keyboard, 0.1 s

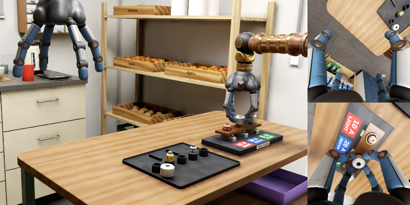R 344 336 1363, 0 100 0, -46 0 89, 45, tips 0 -32 179, 32 0 179, 0 32 179, -32 0 179. L -230 113 920, 0 100 0, 76 0 65, 195, tips 0 110 179, 110 0 179, 0 -110 179, -110 0 179. Base. Camera 1283, 1 21 98, 100 -3 0

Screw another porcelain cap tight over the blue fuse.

R> q11 x1
